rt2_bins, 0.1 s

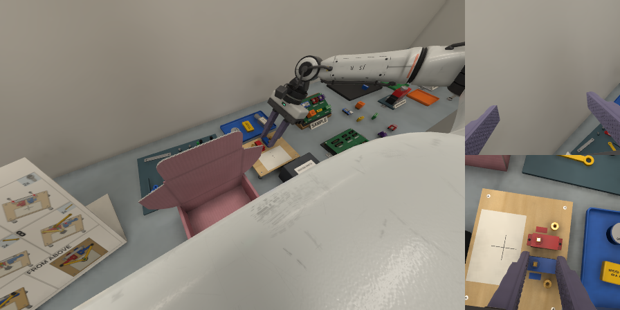R 409 -356 58, 1 34 -94, 100 -3 0, 39. L 407 295 514, 77 -58 -28, -63 -77 -13, 128. Base. Head -30 54. Camera 133 -37 510, 50 -30 -81, -51 -86 0

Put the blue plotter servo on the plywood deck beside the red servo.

0 128 128 128 128 128 128 198 128 128 128 128 128 128 0 128 128 128 128 128
